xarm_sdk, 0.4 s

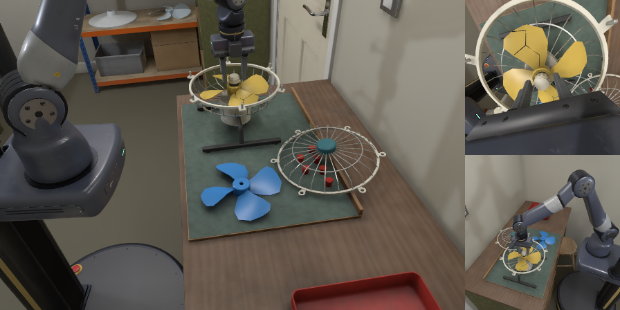R 478 280 1000, 0 0 -100, 98 18 0, 45. Base. Camera 474 -633 1465, -1 77 -64, 100 -2 -4
arm.set_servo_cartesian([477.6, 279.9, 999.5, 179.8, -0.2, 100.5])
arm.set_gripper_position(346)
base.move(0.0, 0.0, 0.0)

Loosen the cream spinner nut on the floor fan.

arm.set_servo_cartesian([477.4, 279.3, 998.0, 179.9, -0.1, 100.5])
arm.set_gripper_position(37)
